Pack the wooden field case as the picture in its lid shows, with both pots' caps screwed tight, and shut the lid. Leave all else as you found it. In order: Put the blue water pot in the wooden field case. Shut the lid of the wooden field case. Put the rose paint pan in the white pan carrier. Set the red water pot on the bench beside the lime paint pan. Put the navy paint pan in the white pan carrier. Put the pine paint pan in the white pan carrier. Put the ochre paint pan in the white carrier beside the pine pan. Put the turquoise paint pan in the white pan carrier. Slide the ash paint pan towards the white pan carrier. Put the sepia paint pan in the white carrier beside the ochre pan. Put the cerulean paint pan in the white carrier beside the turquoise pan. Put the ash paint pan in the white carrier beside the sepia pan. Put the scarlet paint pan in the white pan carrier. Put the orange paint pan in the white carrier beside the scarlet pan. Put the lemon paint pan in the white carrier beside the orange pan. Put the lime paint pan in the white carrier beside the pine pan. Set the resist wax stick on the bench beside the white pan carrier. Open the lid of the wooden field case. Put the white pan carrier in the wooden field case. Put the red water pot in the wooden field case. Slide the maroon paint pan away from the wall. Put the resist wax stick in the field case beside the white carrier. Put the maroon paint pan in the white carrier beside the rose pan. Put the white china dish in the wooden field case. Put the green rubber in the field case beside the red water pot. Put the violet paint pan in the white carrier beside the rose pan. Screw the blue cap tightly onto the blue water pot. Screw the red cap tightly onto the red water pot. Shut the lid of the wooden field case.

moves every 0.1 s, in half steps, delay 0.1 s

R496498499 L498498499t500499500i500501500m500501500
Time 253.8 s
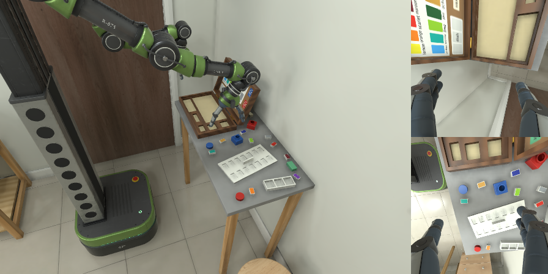C543 R529678467500600500595500531126t500425646i512574647m488574647e467592452 L486677579546588515416548473126t500575645i512426647m488426647e393621549

R496510488501500492500 L493500491507510498500t500491500i500509500m500509500
R497528469504500478500 L484502479516526498500t500488500i500512500m500512500
R495542447504500461500 L477504470524542499500t500489500i500511500m500511500
R494540427505500448500 L474504462526552504500t500489500i500511500m500511500
R491530413503500443500 L473504460526556510500t500489500i500511500m500511500
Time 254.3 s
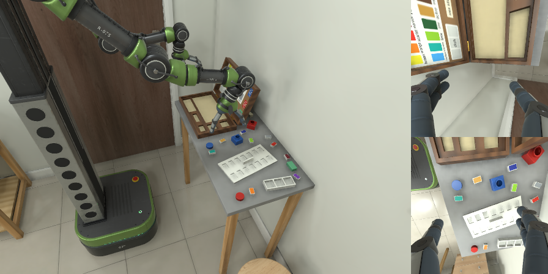C543 R530684459518598502594482531126t500425646i512574647m488574647e454606446 L484678575549586515413550496103t500561646i512441647m488441647e388623545

R488520397498500450500 L473506458525560518500t500489500i500511500m500511500
R482514386493502463500 L475506458525562525500t500489500i500511500m500511500
R476508377488502480500 L474508456525564525500t500489500i500511500m500511500
R464506375486504492500 L472508455526566523500t500489500i500511500m500511500
R451504376487502499500 L470508454525568518500t500499500i500501500m500501500
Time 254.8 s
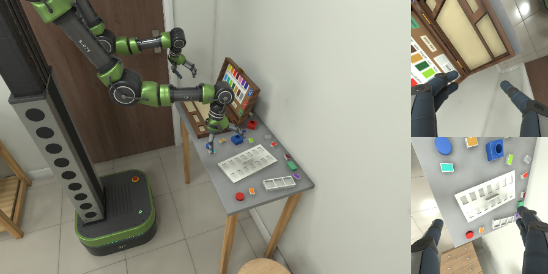C543 R527687435541591498587462531126t500425646i512574647m488574647e433619436 L478680565541591510416533544068t500543646i512458647m488458647e384624541

R436506381487502501500 L470506454524568516500t500491499i500507499m500507499
R421504388489502502500 L469506454523570513500t500496500i500504500m500504500
R410506399489504502500 L469504454523570513500t500491498i500508499m500508499
R400508408492504503500 L469506454524570511500t500499500i500501500m500501500
R394514419493502508500 L470508454522570510500t500501500
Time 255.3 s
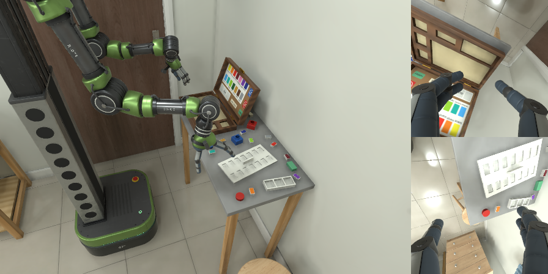C543 R511688412540591490588465533126t500425646i512574647m488574647e418624431 L472681555535593507448514584054t500535645i512465646m488465646e375626538

R392522431496502516500 L472508455522572510500
R400528442500502522500 L470508454520572510500
R425532461504502523500 L470508454520572510500
R451530477505500519500 L470508454519572507500
R476520491504500512500 L470508454519572507500
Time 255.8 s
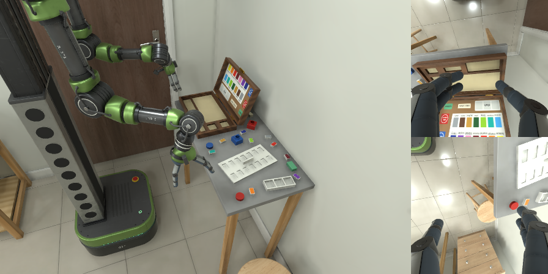C543 R492694400527596491592477532126t500425646i512574647m488574647e409626430 L466683545531595503498497600057t500537645i512463646m488463646e364627538

L470510454517572506500
R496502500 L470514454517572506500
L470518454515574506500
L470524454515574506500
L472530457513568505500
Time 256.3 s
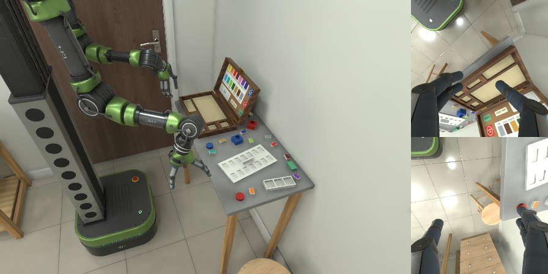C543 R491696400525597492592479532126t500425646i512574647m488574647e410626430 L461686535526597500550487586057t500537645i512463646m488463646e353627540

L476538467509554504500
L483538478506536502500
L489528489502520501500
hold
R498498499
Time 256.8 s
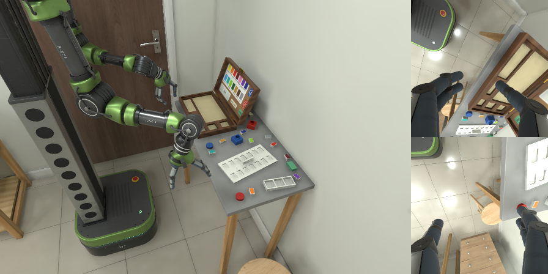C543 R491696400525597492592479532126t500425646i512574647m488574647e410626430 L457693530524597498571484569057t500537645i512463646m488463646e349626542

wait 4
R497498501 L497498501
R496498500
hold
hold
hold
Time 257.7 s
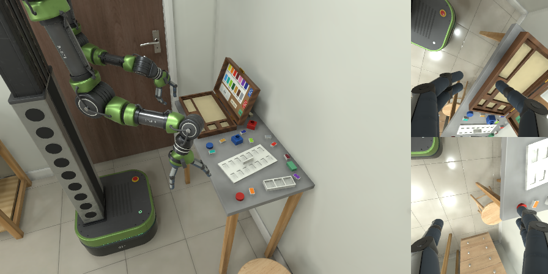C543 R491696400525597492592479532126t500425646i512574647m488574647e410626430 L457693530524597498571484569057t500537645i512463646m488463646e349626542

hold
B503498499
B511494495
B521488490
R504502500499500502500 B530482486
B538477482
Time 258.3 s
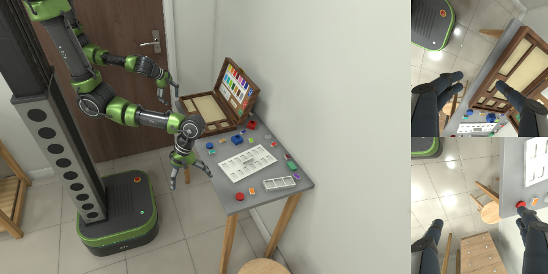C543 R494695396525596491593478530126t500425646i512574647m488574647e417626427 L463692527525597497572484567057t500537645i512463646m488463646e359626540

L508502496 B545472478
B551469476
B555466474
B557465473
B557465472
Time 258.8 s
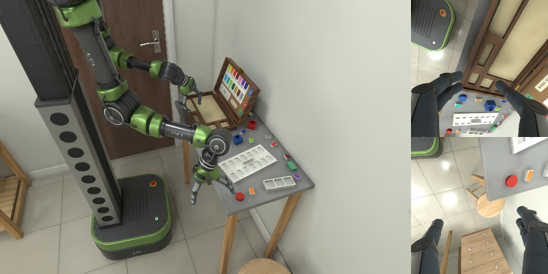C543 R517695377523597489595480522126t500425646i512574647m488574647e443626413 L498693510524597495578484561057t500537645i512463646m488463646e396626532

B556466473
B554467475
B549470477
B543474479
B535479483
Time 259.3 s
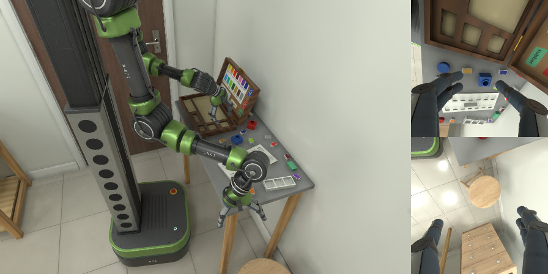C543 R540696354522597487597480513126t500425646i512574647m488574647e468626398 L533693488523597493583484553057t500537645i512463646m488463646e431626520

B527484487
B517489492
B508495496
hold
hold
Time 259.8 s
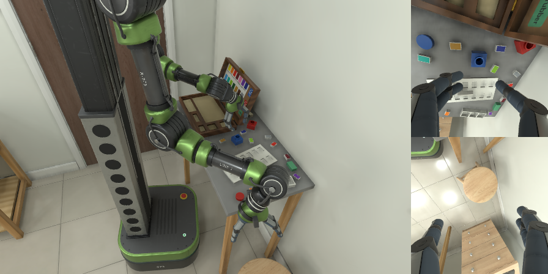C543 R547696344521597486597480509126t500425646i512574647m488574647e474626393 L544693479523597492585484550057t500537645i512463646m488463646e441626516

hold
hold
hold
hold
hold
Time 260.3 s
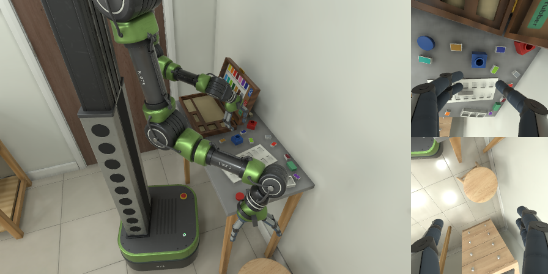C543 R546696345522597486597480509126t500425646i512574647m488574647e475626393 L544693480523597492585484550057t500537645i512463646m488463646e442626516

hold
hold
hold
hold
R500500500
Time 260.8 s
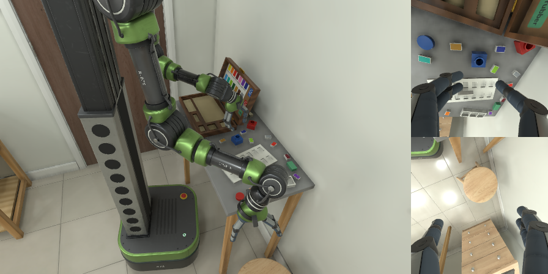C543 R546695345522597486597480509126t500425646i512574647m488574647e475626393 L544693480523597492585484550057t500537645i512463646m488463646e442626516

R498502500 L498504500
R498514502e500516500 L498514500e500516500
R496530501e500532500 L498530502e500532500
R498540502e500544500 L498540502e500544500
R498536502e500540500 L498536502e500540500
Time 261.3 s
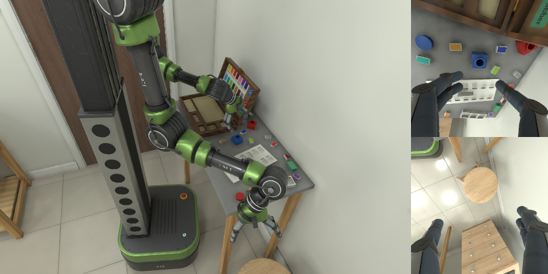C543 R546699345522597486597480509126t500425646i512574647m488574647e475630393 L544696480523597492585484550057t500537645i512463646m488463646e442630516

Re500526500 Le500526500
hold
R498500500
hold
hold
hold
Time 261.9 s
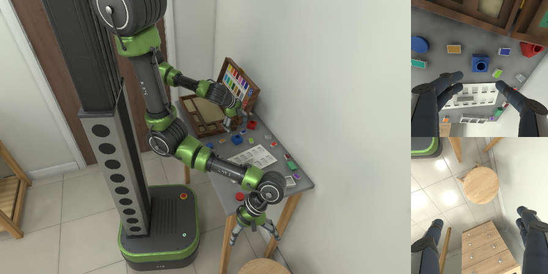C543 R546703345522597486597480509126t500425646i512574647m488574647e475633393 L544700480523597492585484550057t500537645i512463646m488463646e441634516

L507514505506500519500
L517528510511498536500
L519536511513498540500
L515538508512500532500
L505530505508500519500
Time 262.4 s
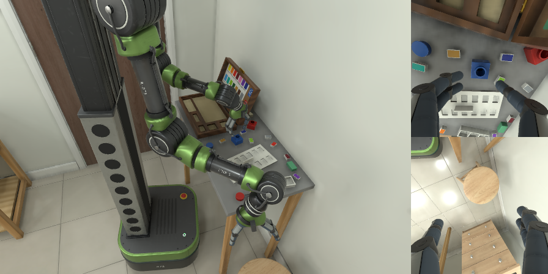C543 R546703345522597486597480509126t500425646i512574647m488574647e475633393 L546706481504600498586498550057t500538645i512463646m488463646e452634510

L499518504
hold
hold
hold
L500500500
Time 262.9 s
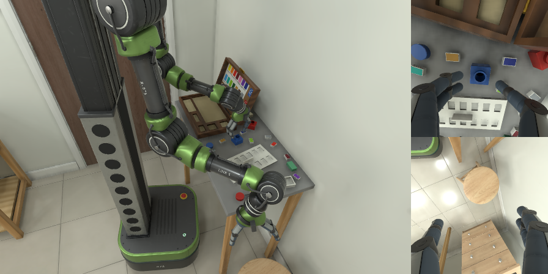C543 R546703345522597486597480509126t500425646i512574647m488574647e475633393 L546708482500600500586500550057t500538645i512463646m488463646e455634509

hold
hold
hold
L500516500
L502536498500502500500
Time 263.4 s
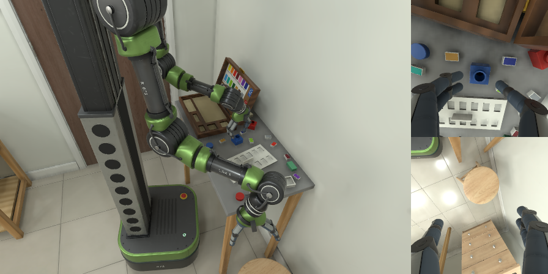C543 R546703345522597486597480509126t500425646i512574647m488574647e475633393 L547709482500600500586500550057t500538645i512463646m488463646e455634509

L502550498
L500552500t500496500i500504500m500504500
L498542502t500489500i500512500m500512500
L498528502498500498500t500495500i500504500m500504500
Li500502500m500502500
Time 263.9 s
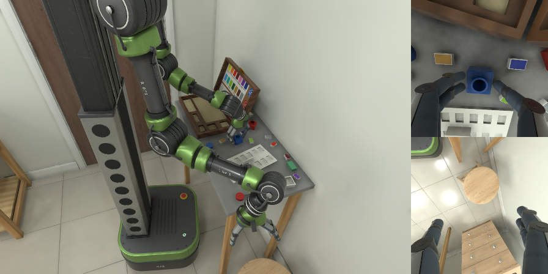C543 R546703345522597486597480509126t500425646i512574647m488574647e475633393 L547718481500600500587500549043t500530645i512470647m488470647e458634507

Lt500499500i500501500m500501500
Lt500490498i500508499m500508499
Lt500483495i500513497m500513497
Lt500499500i500502500m500501500
Lt500493498i500507498m500507498
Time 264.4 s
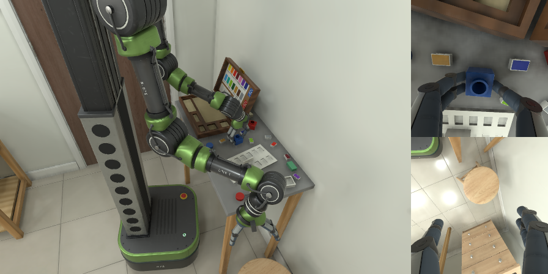C543 R546703345522597486597480509126t500425646i512574647m488574647e475633393 L547719481500600500587500550040t500528645i512471647m488471646e458634507

Lt500485496i500513497m500513497
Lt500481494i500515496m500515496
hold
Lt500481494i500515496m500515496
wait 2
L498476500
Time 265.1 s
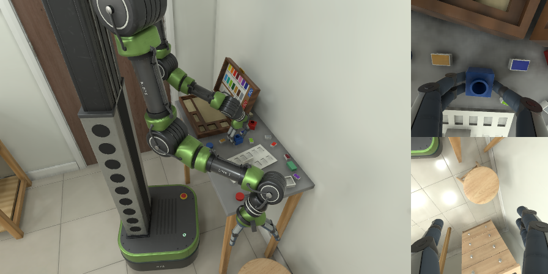C543 R546703345522597486597480509126t500425646i512574647m488574647e475633393 L547719481500600500587500550038t500528644i512472646m488472646e458634507

L496452503
L487432522502504502500
L475430549503508506500
L461440578503512508500
L453454595503516508500
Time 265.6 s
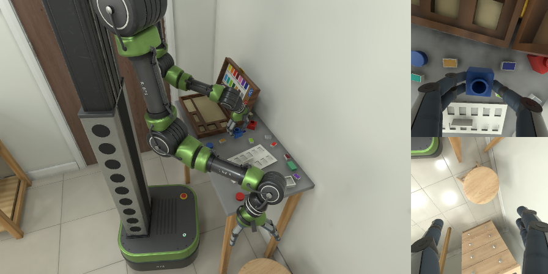C543 R546703345522597486597480509126t500425646i512574647m488574647e475633393 L544707488498600501589502546038t500527644i512472646m488472646e451634511

L448464606503518510500
L448472606505518511500
L454492591505516509500
L464514570503512506500
L478532542
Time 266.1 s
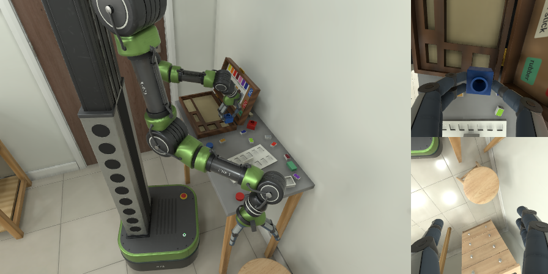C543 R546703345522597486597480509126t500425646i512574647m488574647e475633393 L534703508491600504593507535038t500527644i512472646m488472646e438633512

L489538521
L495532507
L498518502
L498508500
hold
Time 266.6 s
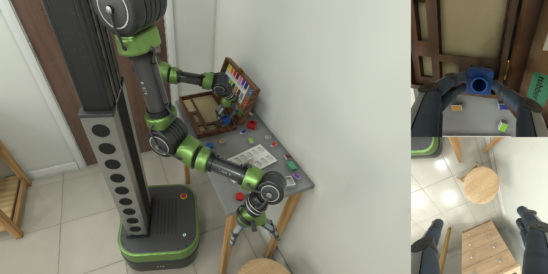C543 R546703345522597486597480509126t500425646i512574647m488574647e475633393 L533709510491599504594508534038t500527644i512472646m488472646e438633511

hold
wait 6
L499502496507500505500
L497508490515502508500
L499510490513502508500
L499512494
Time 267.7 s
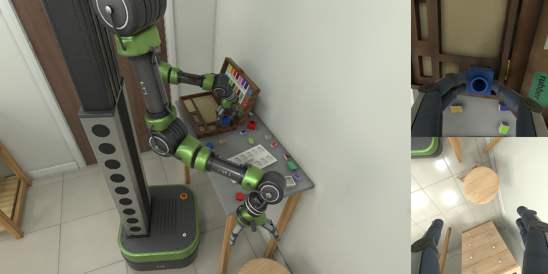C543 R546703345522597486597480509126t500425646i512574647m488574647e475633393 L533710509488599509594508534038t500527644i512472646m488472646e440634512

L498512500502500502500
L498512500
L498512502
hold
L498510500t500483495i500517495m500516496
